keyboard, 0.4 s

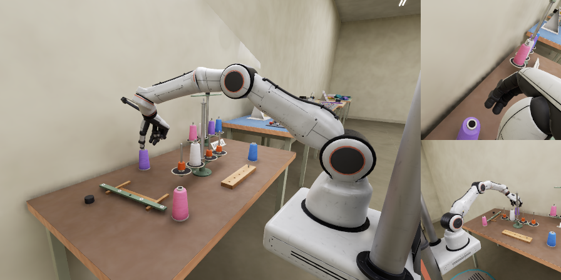R -309 310 1038, -30 95 12, 37 0 93, 62, tips 21 25 176, 33 108 178, 9 108 178, -14 57 94, -30 55 84. Base. Camera 458, 1 27 96, 100 -3 0

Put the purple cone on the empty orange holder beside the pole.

> a1 f6 w1 q1
